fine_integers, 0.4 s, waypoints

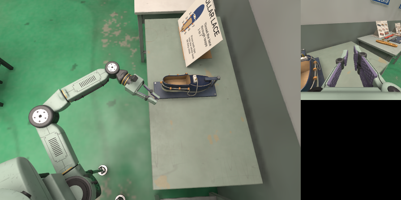R 716 122 258, 31 -94 -18, -95 -31 1, 16. Base. Camera 509 -98 1024, 23 28 -93, 78 -63 0
71565,12194,25820,15921,-11470,13231,1600,0,0,0

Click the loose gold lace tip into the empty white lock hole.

71584,12198,25804,15918,-11468,13229,1651,1659,6285,-680
